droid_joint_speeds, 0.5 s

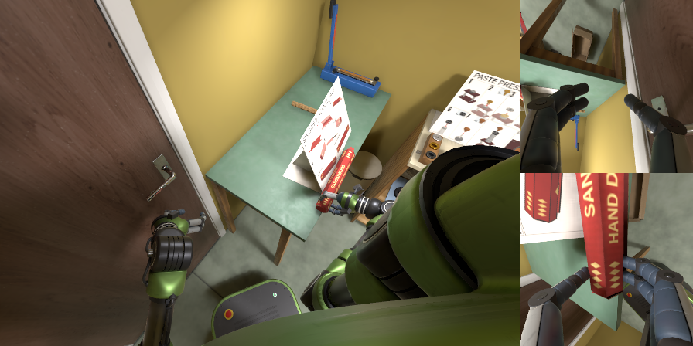R joints 67 -11 101 74 -103 82, 355 -405 855, 49 28 -83, -63 -54 -56, 41, tips 0 -30 145, 12 29 146, -12 28 146. L joints -29 -23 139 -37 -75 -88, 423 93 992, 51 -36 -78, 61 79 3, 50, tips 0 34 145, 12 -33 147, -12 -33 147. Torso joints 668. Base. Head -20 57. Camera 97 -24 1660, 51 -19 -84, -34 -94 0

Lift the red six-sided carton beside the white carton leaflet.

[0.00, 0.00, -0.01, 0.01, 0.00, 0.00, 0.59, 0.000, -0.054, 0.013, 0.000, 0.046, 0.010, 0.000, 0.043, 0.008, 0.00, 0.00, 0.00, 0.00, 0.00, 0.00, 0.60, 0.000, 0.000, 0.000, 0.000, 0.000, 0.000, 0.000, 0.000, 0.000, 0.000, 0.000, 0.000, 0.000, 0.00, 0.00]
